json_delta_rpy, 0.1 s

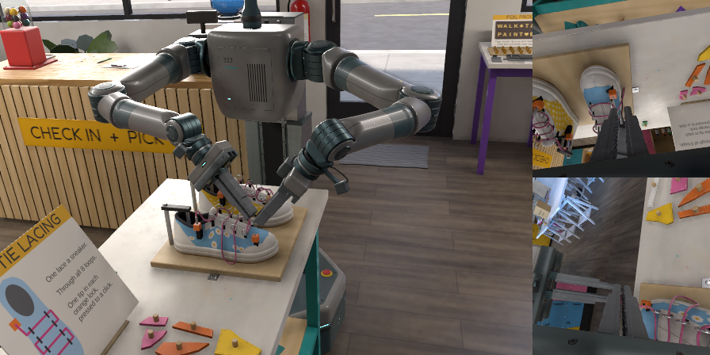R 683 260 987, 24 74 -63, 10 -66 -74, 5. L 677 290 974, 9 -63 -77, 99 14 0, 12. Base. Camera 1606 740 1574, -82 -38 -43, -40 92 -6

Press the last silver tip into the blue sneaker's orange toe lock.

{"right": {"grip": 0.00}, "left": {"position": {"x": -2.7, "y": 10.0, "z": 2.6}}}
